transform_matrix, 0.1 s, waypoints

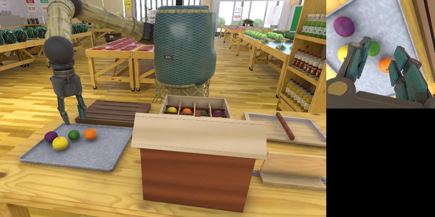R 881 -64 92, -1 1 -100, -90 44 1, 44. Base. Camera 1325 508 423, -82 -39 -42, -44 90 0
matrix: -0.442 -0.897 -0.008 0.881 -0.897 0.442 0.006 -0.064 -0.002 0.010 -1.000 0.092; gripper: 0.044
base: 0.000 0.000 0.000

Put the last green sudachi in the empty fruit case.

matrix: -0.468 -0.884 -0.003 0.894 -0.884 0.468 0.007 -0.074 -0.005 0.006 -1.000 0.074
